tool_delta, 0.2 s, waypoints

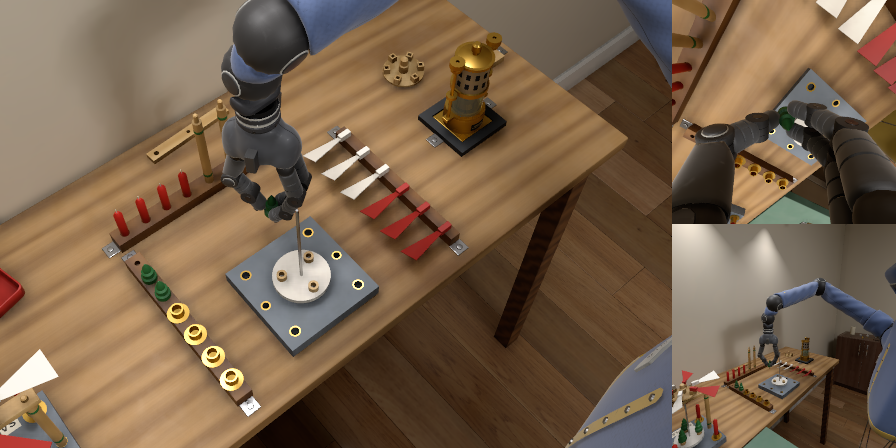R -100 1002 696, 1 100 -7, 97 -3 -25, 7, tips 0 -16 176, 15 13 178, -15 13 178. Base. Camera 1972, 0 84 55, 100 0 0

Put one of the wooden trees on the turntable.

R516550497500496531493t500504499i500496498m500497499 B500500500
